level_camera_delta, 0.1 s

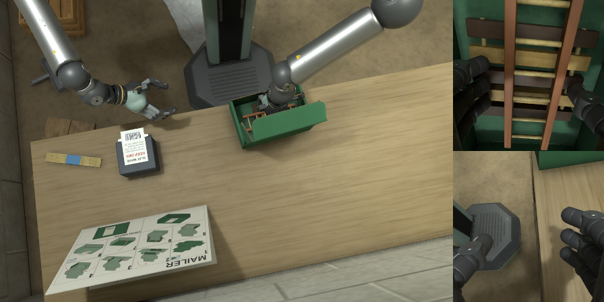R -193 1034 376, 75 65 15, 19 0 -98, 69, tips 0 -46 145, 23 40 147, 0 41 147, -23 41 147. L 158 1116 349, 0 100 1, 26 1 -97, 78, tips 0 49 145, 23 -46 147, 0 -46 146, -23 -47 146. Base. Camera 2009, 0 98 20, 100 0 0

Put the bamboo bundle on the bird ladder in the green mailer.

R500500500500500500487t500507500i500497499m500497500r500496499 L500498500500500500499t500500500i500500500m500499500r500500500 B500500500
